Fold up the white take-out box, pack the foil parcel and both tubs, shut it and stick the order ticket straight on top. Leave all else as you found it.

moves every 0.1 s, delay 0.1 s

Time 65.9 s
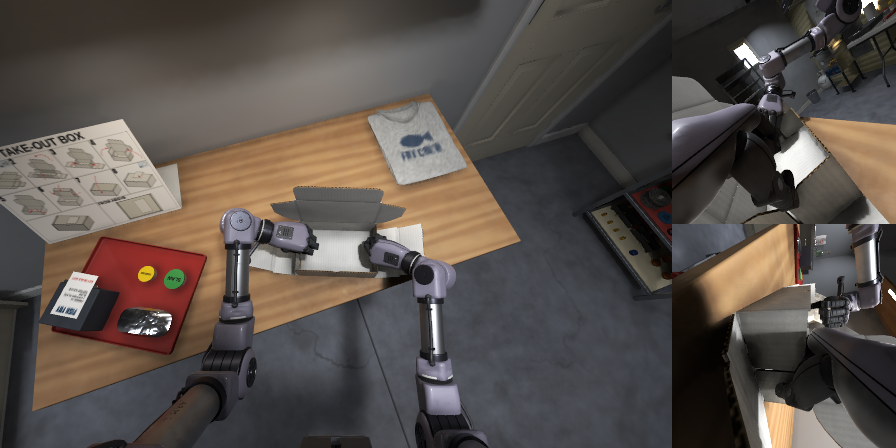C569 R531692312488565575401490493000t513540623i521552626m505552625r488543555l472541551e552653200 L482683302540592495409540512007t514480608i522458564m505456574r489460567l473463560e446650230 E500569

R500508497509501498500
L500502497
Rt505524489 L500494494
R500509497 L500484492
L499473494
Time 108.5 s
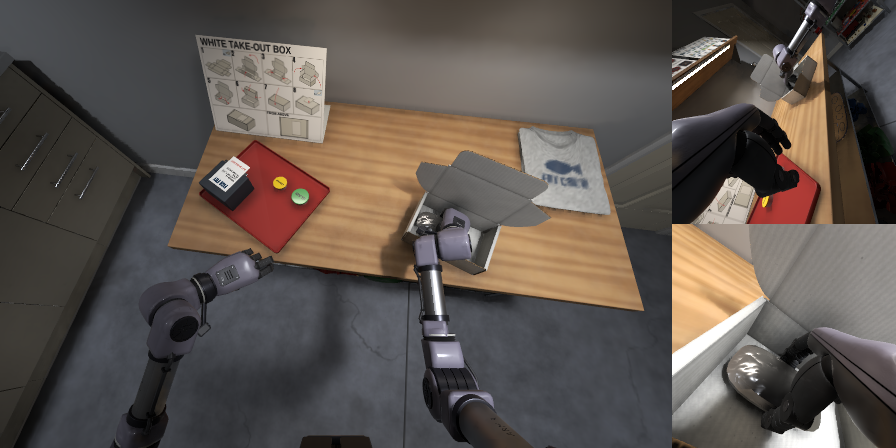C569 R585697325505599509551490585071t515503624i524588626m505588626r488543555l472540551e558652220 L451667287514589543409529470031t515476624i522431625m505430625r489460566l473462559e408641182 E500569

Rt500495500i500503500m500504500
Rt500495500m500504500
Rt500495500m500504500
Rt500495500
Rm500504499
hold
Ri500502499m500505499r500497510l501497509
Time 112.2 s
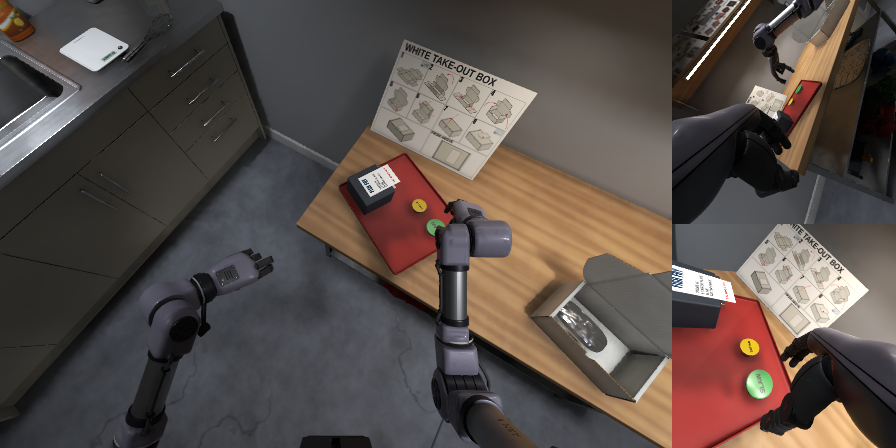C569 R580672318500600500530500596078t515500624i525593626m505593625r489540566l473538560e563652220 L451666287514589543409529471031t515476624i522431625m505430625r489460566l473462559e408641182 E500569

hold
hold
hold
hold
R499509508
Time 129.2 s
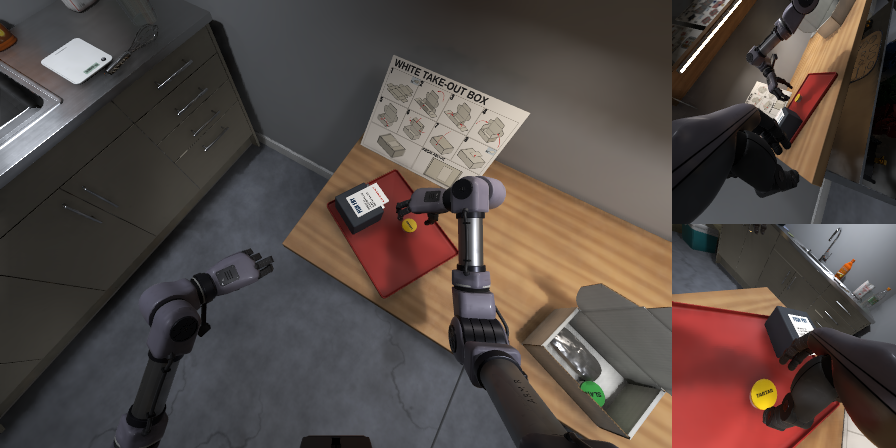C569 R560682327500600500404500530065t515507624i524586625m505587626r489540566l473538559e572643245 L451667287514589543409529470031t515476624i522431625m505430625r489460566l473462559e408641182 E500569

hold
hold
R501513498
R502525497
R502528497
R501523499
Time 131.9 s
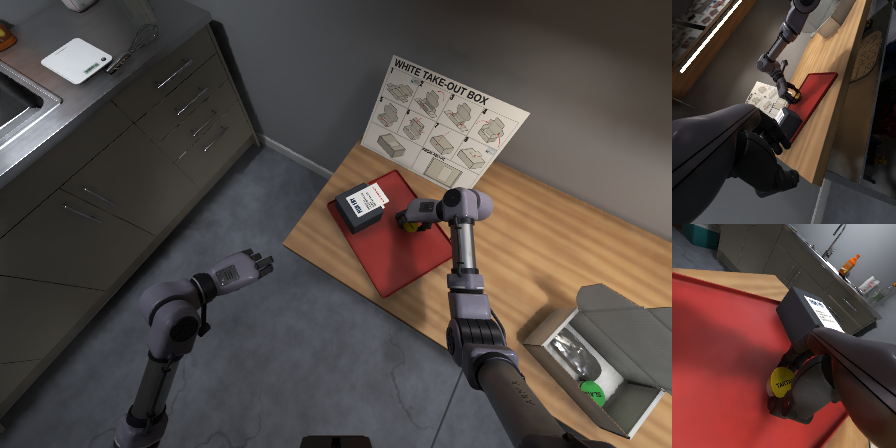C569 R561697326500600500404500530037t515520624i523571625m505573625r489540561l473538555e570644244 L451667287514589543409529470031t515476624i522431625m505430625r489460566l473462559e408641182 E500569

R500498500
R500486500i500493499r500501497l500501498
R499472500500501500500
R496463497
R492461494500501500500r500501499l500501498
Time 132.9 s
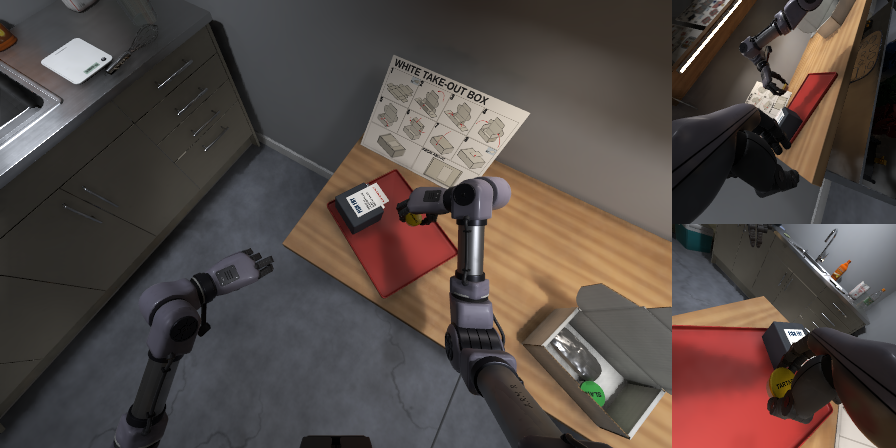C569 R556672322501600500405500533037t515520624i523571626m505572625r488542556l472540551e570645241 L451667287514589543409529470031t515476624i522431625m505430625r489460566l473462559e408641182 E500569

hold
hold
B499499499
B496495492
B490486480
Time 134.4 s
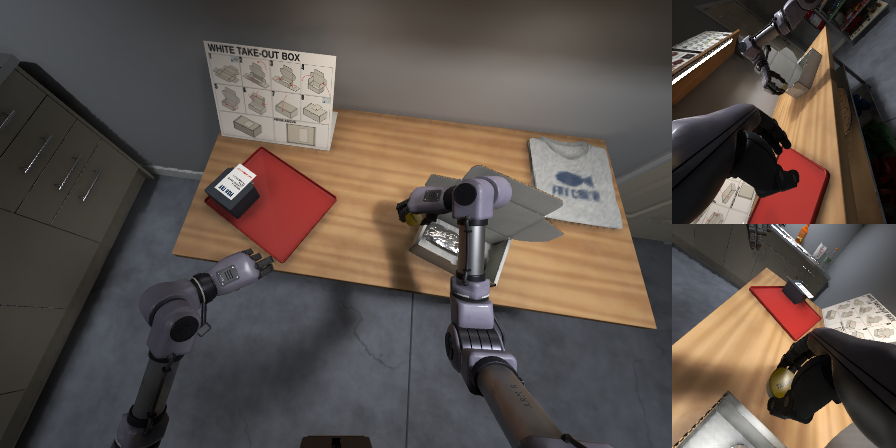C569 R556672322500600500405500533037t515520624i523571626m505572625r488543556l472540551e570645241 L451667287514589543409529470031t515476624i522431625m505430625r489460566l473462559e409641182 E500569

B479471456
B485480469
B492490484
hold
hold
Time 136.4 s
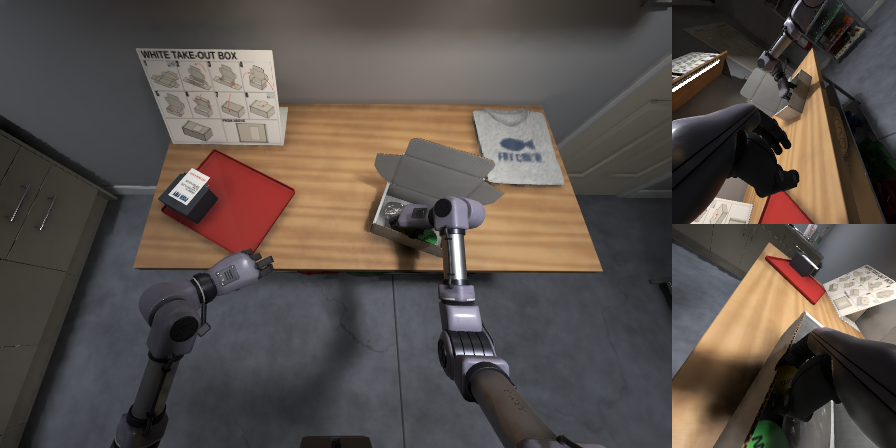C569 R556697322500600500406500533032t515523624i522568625m505572625r488543556l472540551e566647238 L451667287514589543409529470031t515476624i522431625m505430625r489460566l473462559e408641182 E500569

hold
hold
R499500501
hold
hold
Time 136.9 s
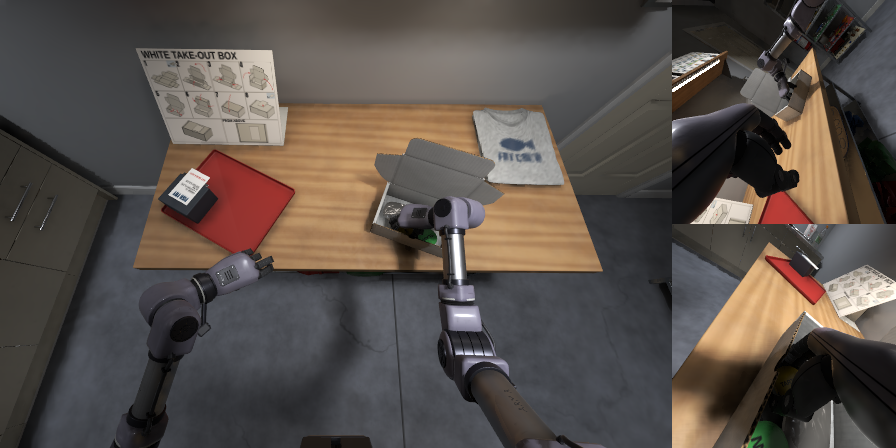C569 R555697322500600500406500533031t514523624i522566625m505571626r488543556l472540551e566647238 L451667287514589543409529470031t515476624i522431625m505430625r489460566l473462559e408641182 E500569

hold
R500500499497500503500
R499500498494500506500
R500500498492500507500
R499501497493500506500
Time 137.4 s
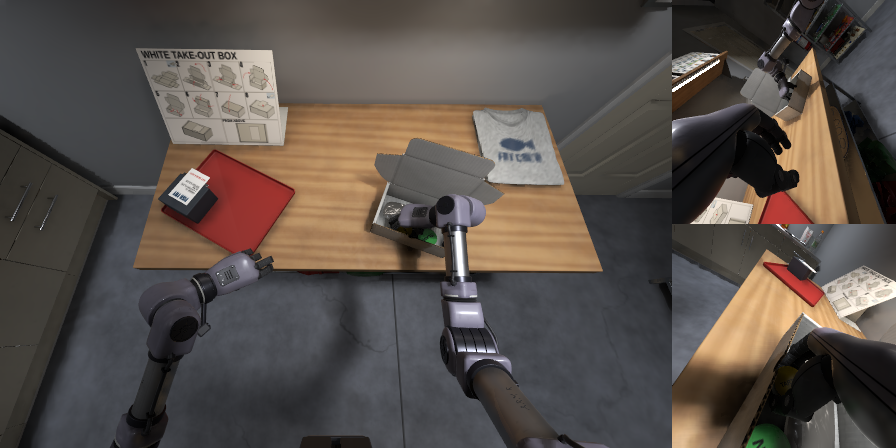C569 R555697321495600494406497533030t514523624i522566625m505570626r488543556l472540551e567646240 L451667287514589543409529470031t515476624i522431625m505430625r489460566l473462559e408641182 E500569

R500502498495500504500
R500504499
hold
hold
hold
Rt500507499i500498500m500495499 L502493509498507497500t500504500i500495500m500496500
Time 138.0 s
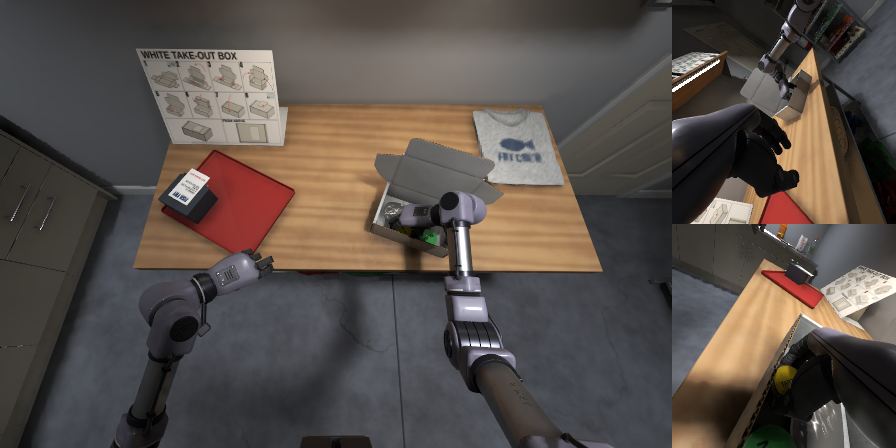C569 R555698321490599489406495534031t515523624i522567625m505571626r488543556l472540551e569645242 L451667287514589543409529470031t515476624i522431625m505430625r489460566l473462559e408641182 E500569

R500501499t500501500i500499500m500499500 L503487519497513494500t500508500i501492500m500493500
R499501500t500499500i500500499m500499500 L502482526496516493500t500511500i501489500m500490500
Rt500499500i500500499m500501500 L503483523496516493500t500512500i501489500m500489500
Ri500501500 L504483523496517493500t500512500i501489500m500489500
Rt500499500i500502501m500501500 L503483524496517493500t500511500i501490500m500490500
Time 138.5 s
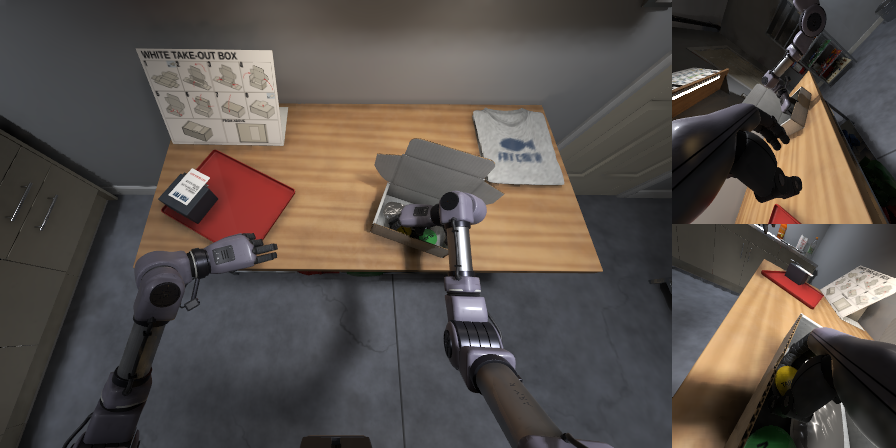C569 R554698321490599489406495534034t515521624i522568625m505572626r488543556l472540551e569645242 L453661295530589534408536488052t515486624i524420625m505420625r489460566l473462559e399640201 E500569

Rt500495500i501506501m500505500 L503482525495517493500t500507500m500493500
R500498500t500490500i501511500m500508499r500498505l500499504 L503483524495516493500
R500482500t500485500i501512500m500512499r500497506 L504484524496516493500
R501463501501500500500t500485500i501512500m500510499r500498508l500499504 L505484525496516493500
R501451503505500496500t500489500i501511500m500509500r500499506l500499504 L505484525496516493500
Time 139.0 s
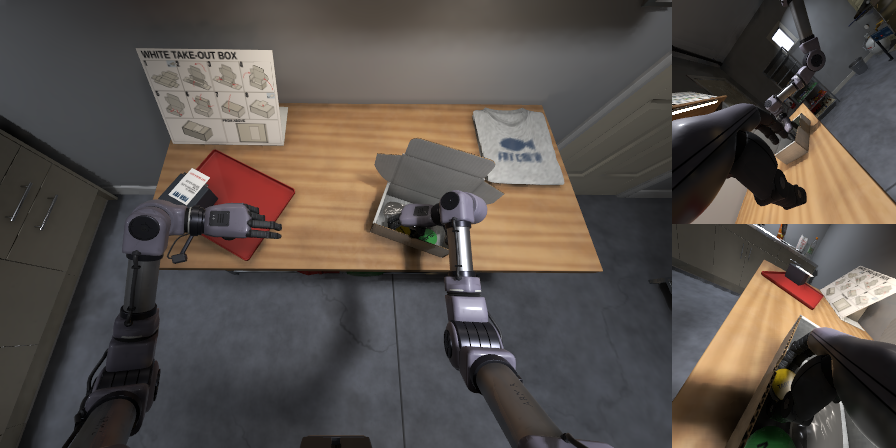C569 R554693321490599489406494534057t515510624i524580626m505583626r489540561l473539555e570645242 L456651308550585514414549514073t515497624i524410625m505409625r489460566l473462559e406640233 E500569

R501448502508500494500i501509500m500506500r500500504l500499504 L505483525496517493500
R498453500508497497500t500498500l500499503 L504484524496516494500
R497458497507493502500 L505485522496515494500
R496464496505489508500 L504491514497509497500
R494468493503487512500 L502496505499504499500
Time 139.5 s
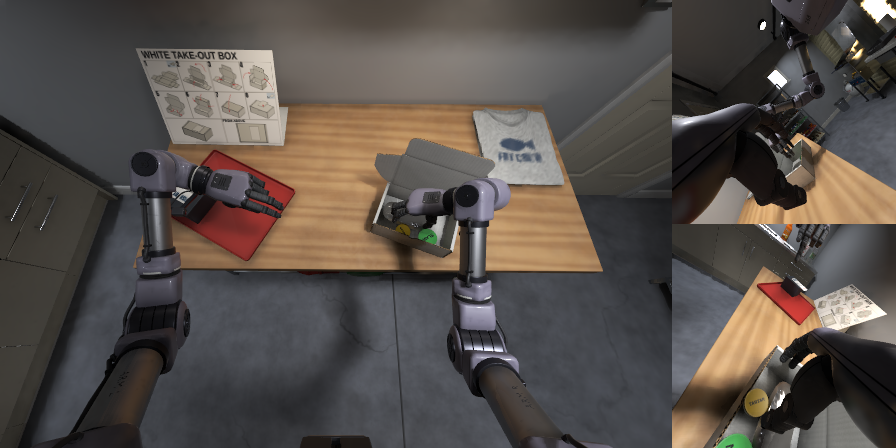C569 R554671321495600500404495529074t515502624i524591626m505590625r489540565l473538559e572645240 L458643319561579494426559531073t515497624i524410625m505409625r489460566l473462559e416634254 E500569

R494472492502486514500
R493473492502486515500
R494472494503486515500
R493471494503485515500
R493472493502486515500
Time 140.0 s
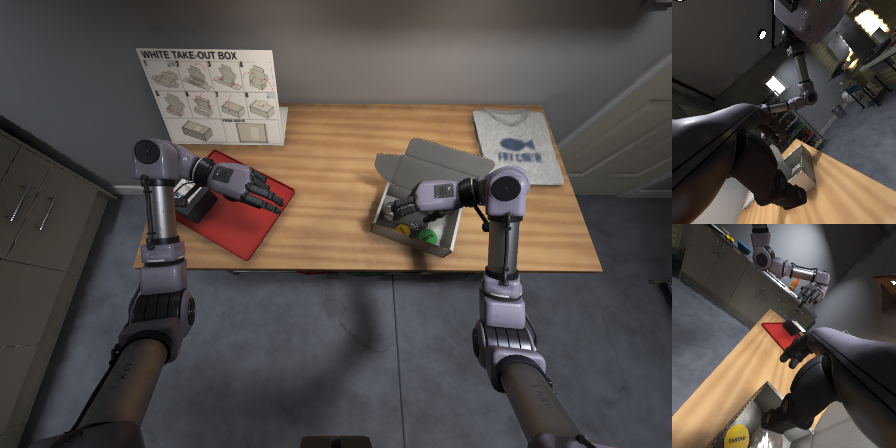C569 R550655318472596503404472504074t515502624i525591626m505591625r489540566l473538559e584641243 L459642320561579491428560534073t515497624i524410625m505409625r489460566l473462559e417633257 E500569

R493473493502486515500
R493472493503486515500
R493472494503486514500
R493473494502486514500
R493474495502487514500
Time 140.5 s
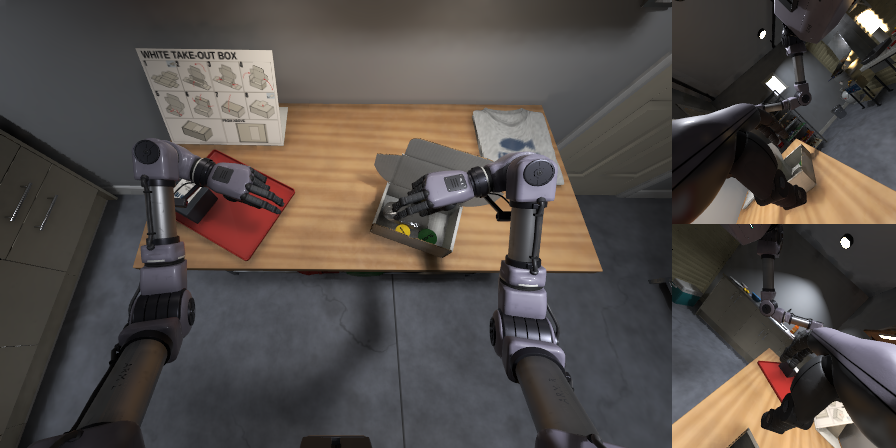C569 R545640314449586497416449479074t515502624i525591626m505591625r489540566l473538559e590636248 L459642320561579491427560533073t515497624i524410625m505409625r489460566l473462559e417633257 E500569

R496483497501491509500
hold
R499500499
hold
hold
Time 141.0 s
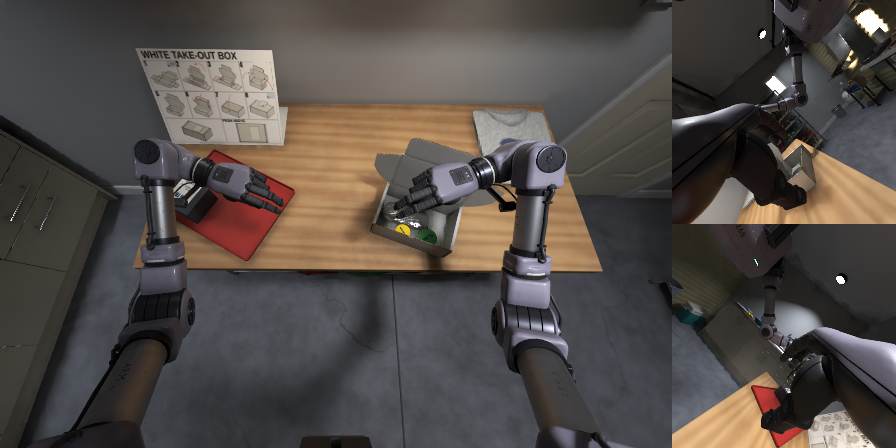C569 R543632312439579492427440467074t515502624i525591626m505591625r489540566l473538559e590633251 L459642320561579491427560533073t515497624i524410625m505409625r489460566l473462559e417633257 E500569

hold
hold
L499499500
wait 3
B501500499
B507497491
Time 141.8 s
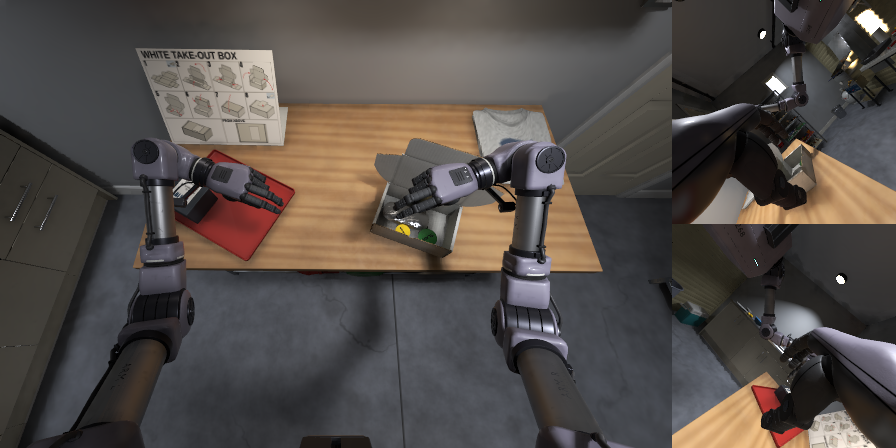C569 R543632312439579492427440468074t515502624i525591626m505591625r489540566l473538559e590633251 L459642320561579491427560533073t515497624i524410625m505409625r489460566l473462559e417633257 E500569

B519491476
B533483459
B544477445
B550473436
B553471431
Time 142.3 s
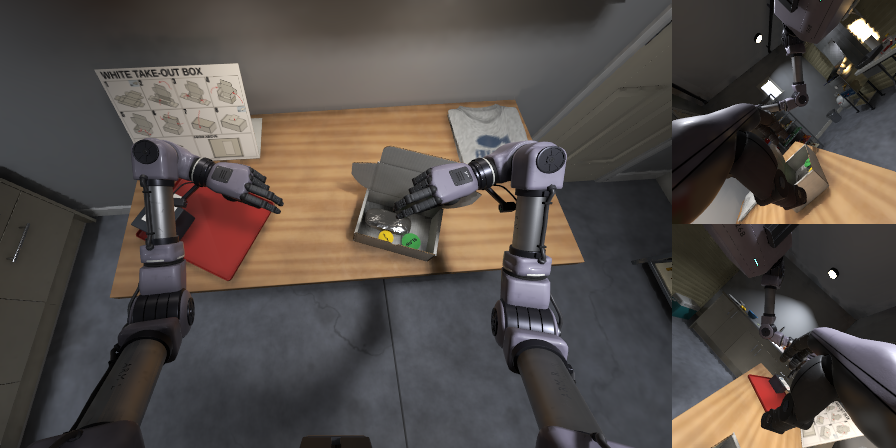C569 R543632312439579492427440468074t515502624i525591626m505591625r489540566l473538559e590633251 L458642320561579491427560533073t515497624i524410625m505409625r489460566l473462559e417633257 E500569

B552471433
B548473438
B540478448
B527486465
B514494482
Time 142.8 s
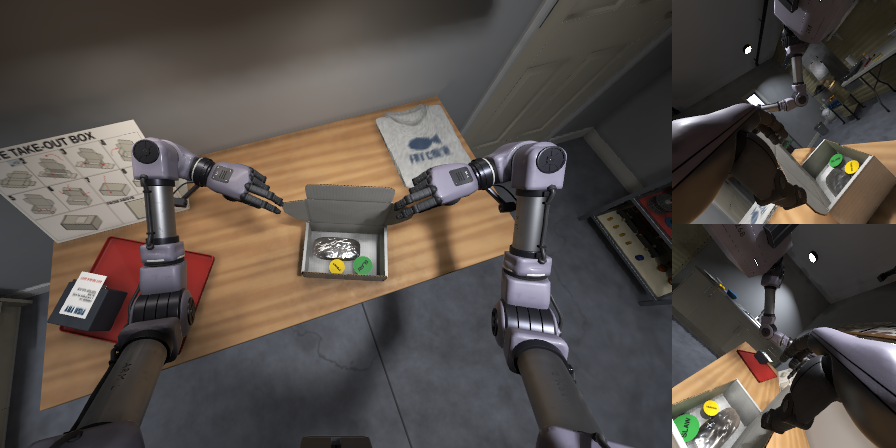C569 R543632312439579492427440468074t515502624i525591626m505591625r489540566l473538559e590633251 L459642320561579491428560534073t515497624i524410625m505409625r489460566l473462559e418633259 E500569

hold
hold
hold
hold
hold
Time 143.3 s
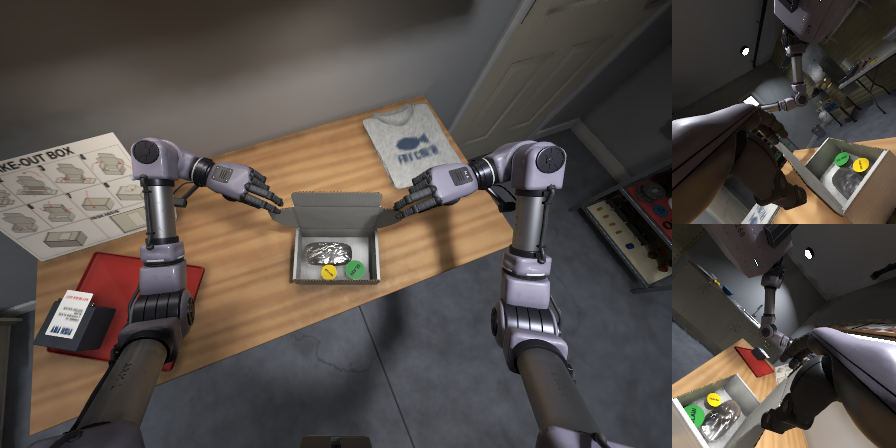C569 R543632312439579492427440468074t515502624i525591626m505591625r489540566l473538559e590633251 L458642320561579491427560533073t515497624i524410625m505409625r489460566l473462559e417633257 E500569

hold
R500511508
R501521516
R501526519
R501524518500501500500
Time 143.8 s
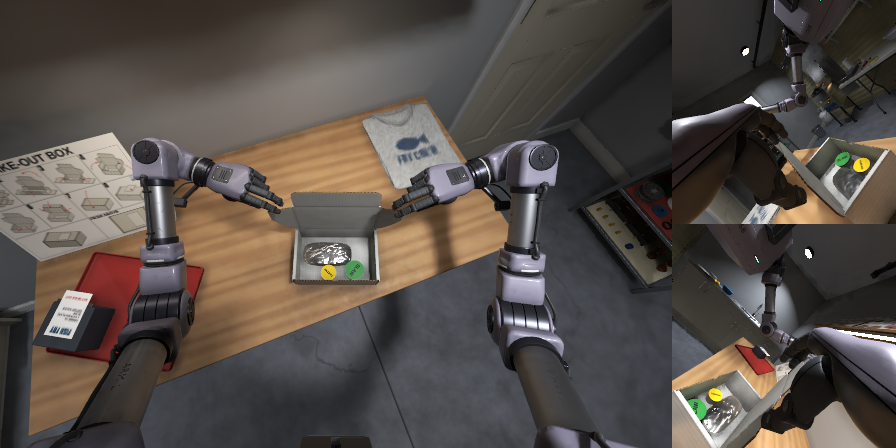C569 R543638316439578491427440468074t515502624i525591626m505591625r489540566l473538559e586633255 L458642320561579491427560533073t515497624i524410625m505409625r489460566l473462559e417633257 E500569

R501516511
hold
hold
R500500500
R499501500 L501501500
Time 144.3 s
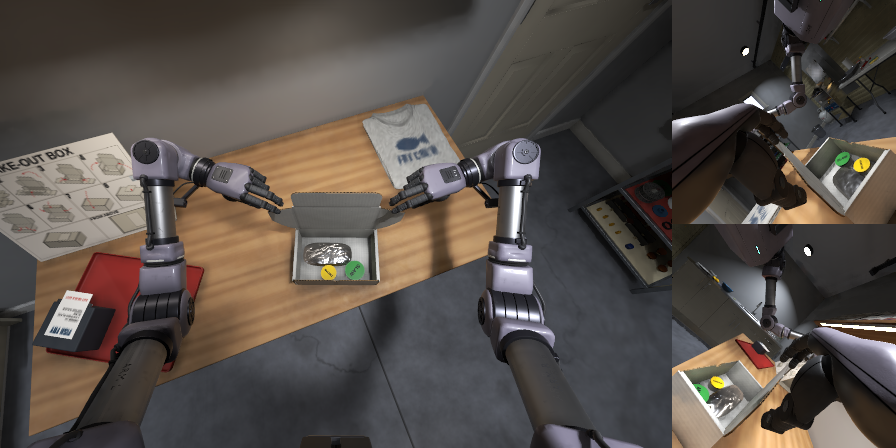C569 R544643320439579492427440468074t515502624i525591626m505591625r489540566l473538559e584632256 L459642320561579491427560533073t515497624i524410625m505409625r489460566l473462559e417633257 E500569

R495507500 L506508500
R490513499 L511515500
R487517498 L514519500
R486517498 L514519500
R486517498 L514519500
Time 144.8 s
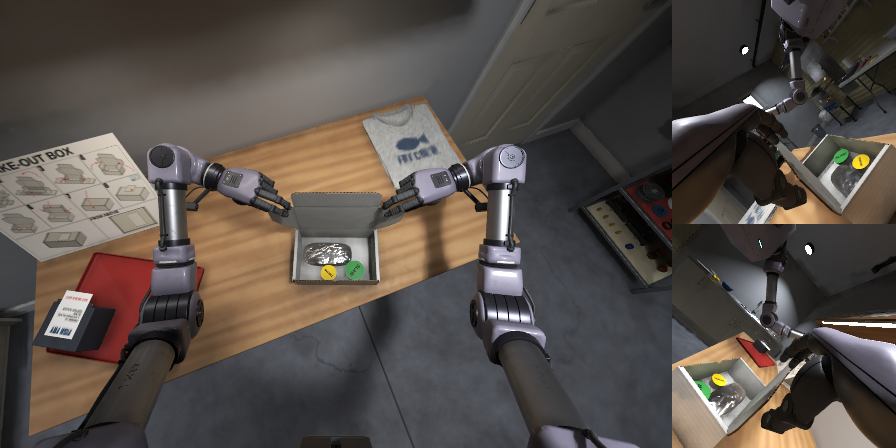C569 R539649319439579492427440469074t515502624i525591626m505591625r489540566l473538559e580634256 L463648320561579491428560533073t515497624i524410625m505409625r489460566l473462559e421634257 E500569

R487516499 L513518500499500500500
R492510499 L508512500
hold
R500500500
hold
hold
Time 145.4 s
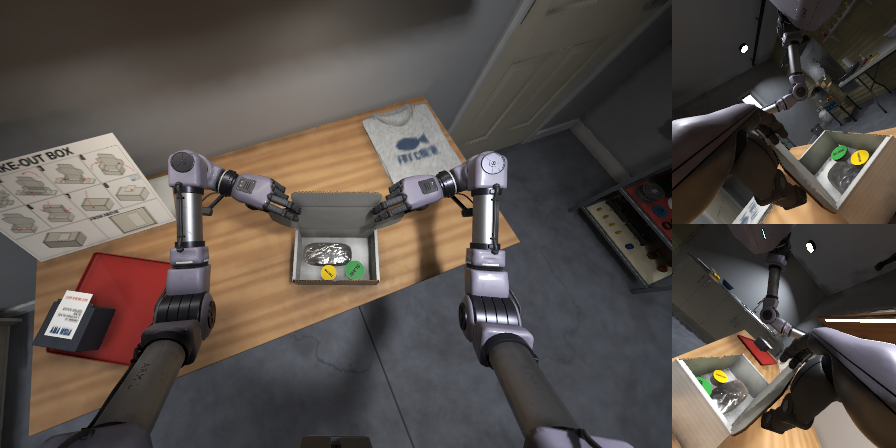C569 R535654319439579492427440468074t515502624i525591626m505591625r489540566l473538559e576637255 L467654320561578490428561533073t515497624i524410625m505409625r489460566l473462559e426636256 E500569

hold
hold
R501500499
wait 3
R501501498501502499500t500502500i500501499m500498500 L499500498501499501500t500497500i500504500m500502500
R501501495502504499500t500506500i500498499m500495500 L498501495502497501500t500494500i499507500m500505500
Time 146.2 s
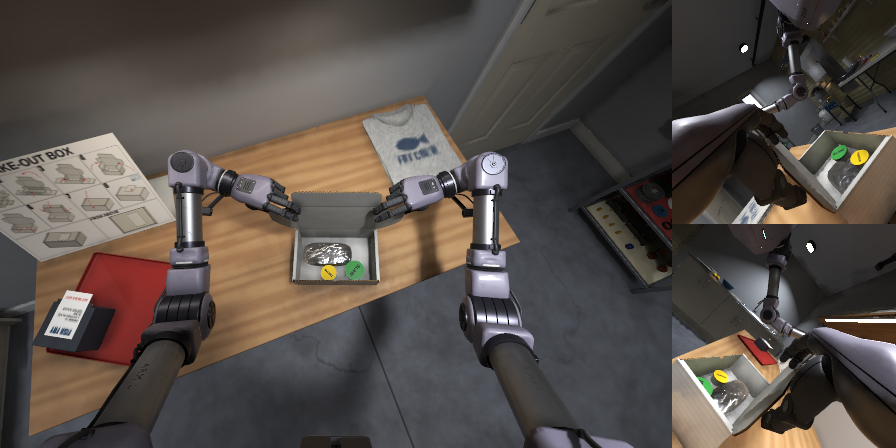C569 R535654319439579492427440468074t515502624i525591626m505591625r489540566l473538559e576637254 L467654320561578490428561533073t515497624i524410625m505409625r489460566l473462559e426636256 E500569

R502502493502505499500i500497500 L498502493502495501500t500494500
R502502494502504499500t500505500i499494500m500495500 L498502494502495501500t500495500i499506500m500505500
R501501496502504499500t500505500i499494500m500495500 L498501496502495502500t500495500i499506500m500505500
R501501496502505499500t501505500m500495500 L498501496502496502500t501495500i499506500m500505500
R501501496502505499500i500495500m500495500 L499501497502496501500t501495500i500505500m500505500
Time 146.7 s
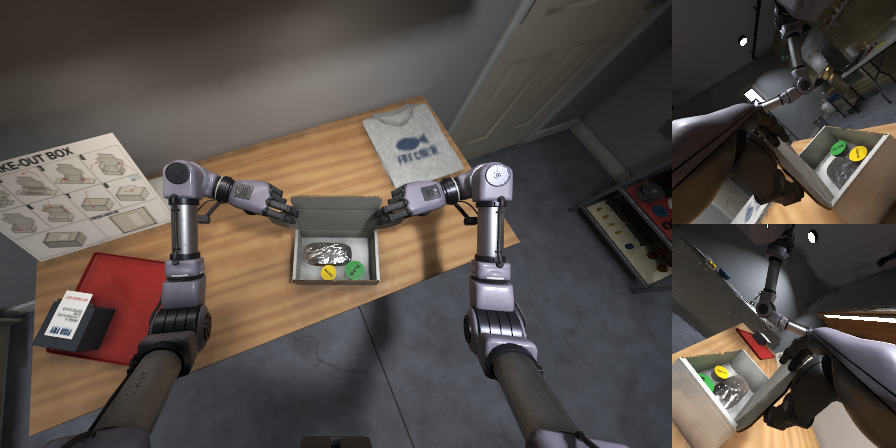C569 R536655317440580499423442472062t514508624i524585625m505584625r489540566l473538559e578640248 L466655318560580498424557530059t514491624i524419625m505415625r489460566l473462559e424639250 E500569

R502500497501505499500t501505500i500495500m500495500 L499501498502495500500t501495500i500505500m500505500
R501500499501504499500i500495500m500495500 L499499499502495501500t501495500i500504500m500505500
R501500500502504499500t501505500i500495500m500494500 L500499499502495501500i500504500m500505500
R500499500502504499500i500495500 L500499499502496501500t501495500i500504500m500505500
R500499499502505499500t501505500i500495500m500494499 L500499499502496500500i500504500m500505500
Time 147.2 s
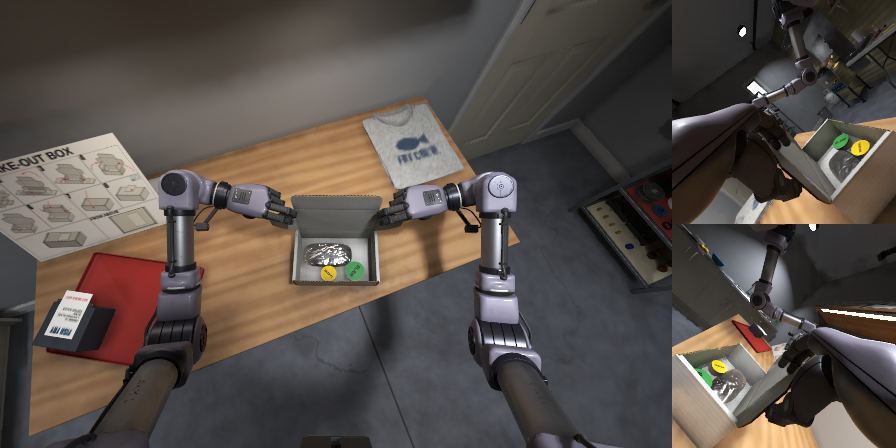C569 R537655316442581506420445476052t514512624i523578625m505579626r489540566l473538559e581642243 L466655317558581505420555526048t514487624i523426625m505421625r489460566l473462559e421641245 E500569

R500498499502505500500t501505500i500495500m500494499 L500499499501496500500t501495500i500504500m500506499
R500498499502504500500i500495500m500494499 L500498500501496500500t501495500i500504500
R500498500501504500500t501505500i500495500m500494500 L501498500502496500500t501495500i500504500m500506499
R499497501501504500500t501505500i500495500m500494500 L501498500502496500500t501494500i500504500
R499498500502503500500t501505500i500495500m500494500 L501498500501496500500t501499500i500504500m500505500
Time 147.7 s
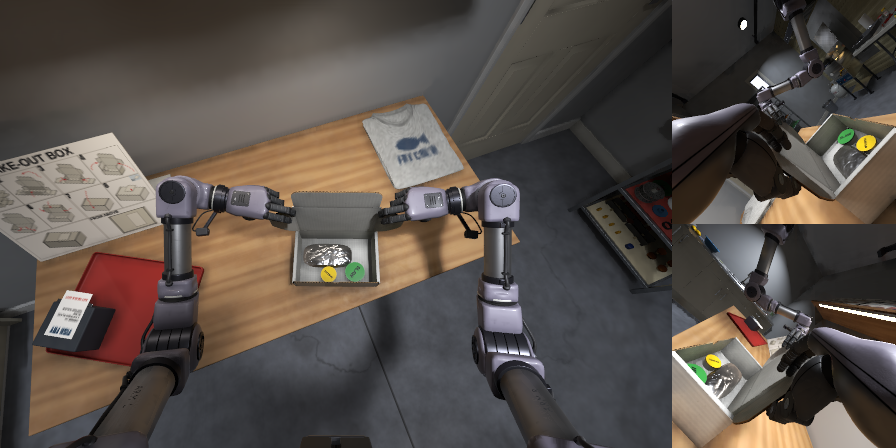C569 R537654316443581513418446480043t514515624i523571625m505574626r489540566l473538559e582643239 L466654317557581512419554522040t514484624i522432625m505425625r489460566l473462559e420643241 E500569

R499498501502503500500t501506500i500495500m500493499 L501497501502496500500i500504500m500505500
R498498501502503500500t502501500i500495500m500492499 L502497501502497500500i500504501m500506500
R497497500502504500500i500495500m500492499 L502497500502497500500i500504500m500506499
R496497500502503501500i500495500m500492499 L503498501502497499500i500505500m500507499
R496498501502503501500i500495500m500492499 L504498501502497499500i499506500m500507499
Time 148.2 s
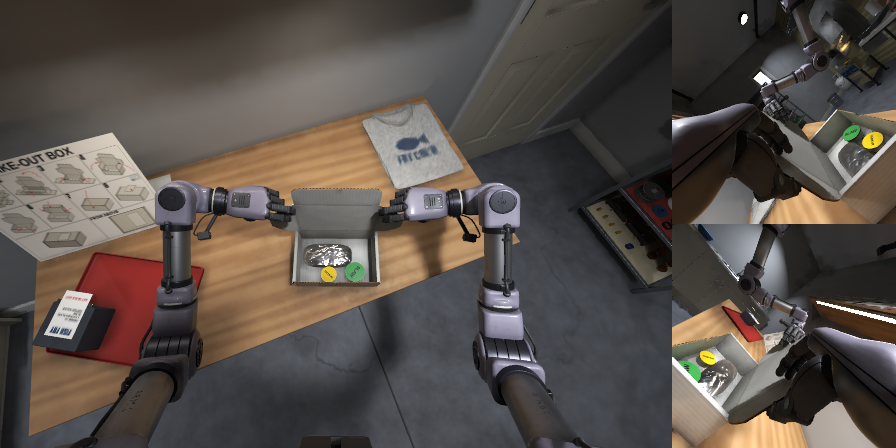C569 R536653316444581519417447483037t514514625i522563625m505568627r489540566l473538559e583644236 L467653317556581517417553519037t513486624i522438626m505430626r489460566l473462559e420644238 E500569

R495499501502502501500t501503500i500495500m500492499 L505498500502498499500
R493499499502502501500i500495500m500492499 L507499499502499499500i499506500m500506500
R491501499501501502500i500495500m500492499 L509501499501499498500i499506500m500506500
R490501499501501503500i499495500m500493499 L511501499501499497500m500505500
R489501499t501505500i500497500m500499500 L512501499
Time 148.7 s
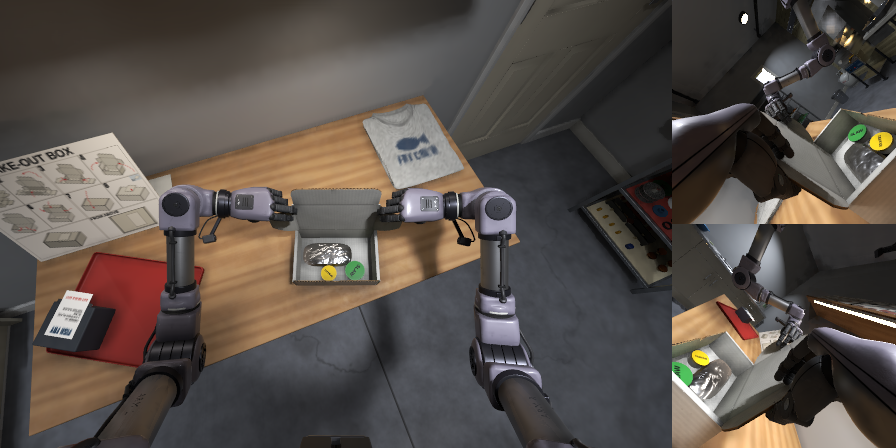C569 R533653316443579524418446484030t514513625i521556625m505558626r489540566l473538559e581645234 L470653317557579522418554518028t513485624i521446626m505439626r489460566l473462559e421645237 E500569

R488501498t502519497i500494497m500496497r500500499l500500499 L512501498501499498500t503483498i499507497m500504498r500500498l500500499
R487500499500500501500t504531493i499489494m500490494r500500497l500500497 L513501499t504469493i499513494m500509495r500500497l500500498
R487500500t505540488i499486492m500487492 L513500500t506459488i499516492m500513493r500500497l500500497
R490500500t506534489i499491495r500500497 L510500500m500510495r500500497
Rt505532490i499492498m500491497r500500497l500500498 Lt505467488i499508496m500509496r500500497l500500498
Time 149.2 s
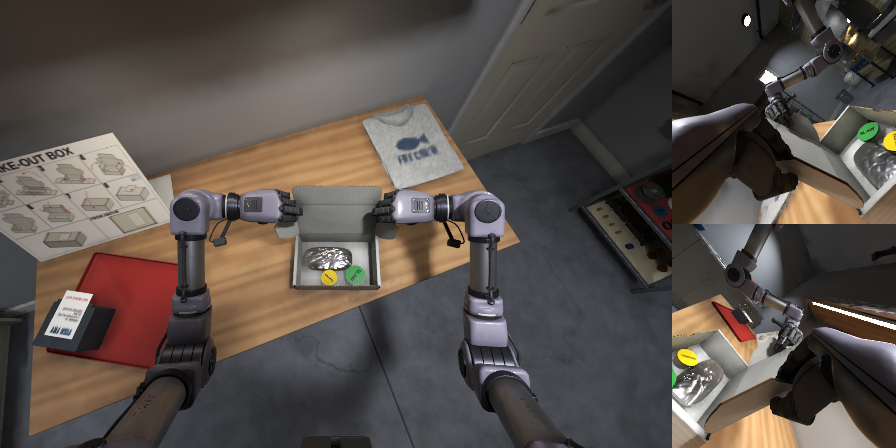C569 R527653316442578525419444484003t514527622i520542620m505546619r489540563l473538556e575647233 L475653317559577524419556518003t513474623i520460621m505452620r489460563l473462557e427647235 E500569

Rt504528491i499491497m500493498l500500498 Lt505469489i499511494m500504499r500500497l500500498
Ri499489495r500500497l500500498 Lt505470489i499512494r500500497l500500498
Rt504529490l500501498 Ll500500498
Rt504530489i499491495r500501497l500501498 Lt506469489r500499497l500499498
Rl500501498 Ll500499498
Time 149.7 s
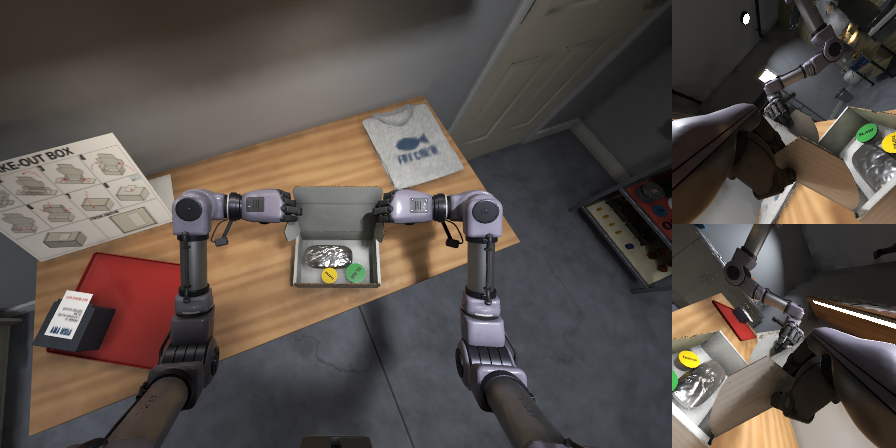C569 R527653316443578525418445484002t514526623i520542621m505544620r489540559l473538553e575647233 L475653317558578524419555518001t512474623i520461621m505454620r489460559l473462554e427647235 E500569

Rl500501498 Ll500499498
R495499500t503522494i500494497m500496498 L506499500t505477493i499507496m500502499
R490499499t501506499i500498499m500499499l500500501 L510500499t501493499i500502499m500501500l500500501
R487499498t500499500i500501500m500501500r500500501 L513500497t500501500i500499500m500499500r500500501
R488500498 L512499497i500499501
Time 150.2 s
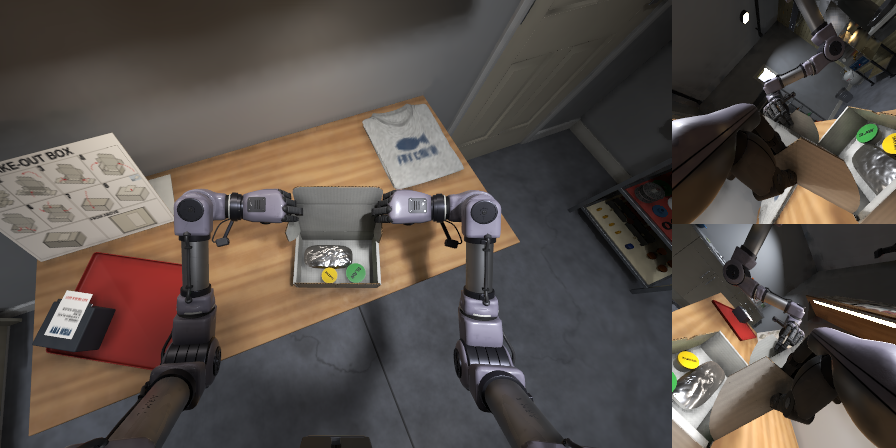C569 R525653316443578525418445484008t513520624i520542621m505543620r488541557l473539552e573647233 L477653316558578524419555518007t511480624i520461621m505455620r488459557l473461553e429647235 E500569

Rt501505499i500502500m500503501 Li500498501m500497500
Rt501505499l500500501 L505502500t501494499l500500501
Rt501506499i500502500m500502500 Lt501494499i500498500m500497500
Rt502508499 Lt501493499i500498500
R494503496502499499500t502509499 L504503497502502500500t502492500i500496501m500494503r500501502l500500503
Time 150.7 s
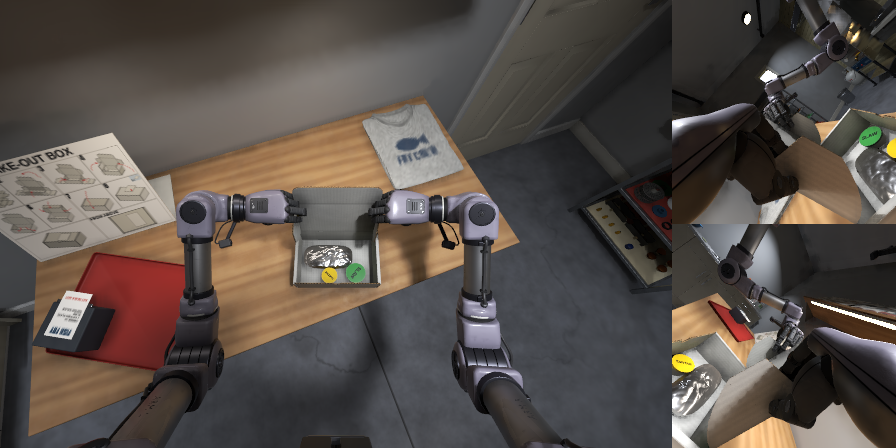C569 R525652316441577525419443485014t512517623i520544621m505546620r488541558l473538551e573648232 L478652316559577524419556517014t511483623i520458622m505451620r488459558l473462552e429648234 E500569

R494505486509499499500t502511499 L504505487509502500500t504487500i500495502m500494504r500501507l500500507
R494507476516498499500t502512499l500501502 L504507477515501500500t504486500i500498502m500496504r500500506l500500505
R495510471519498499500t502513498 L505509471518501500500r500499503l500499503
R495512472519498499500t502512499i500503501m500503502r500499502l500501506 L506511473519502501500r500499499
R494514474519498499500t503514499i501506502m500505503r500499507l500500508 L506513474519502501500r500500498l500498500
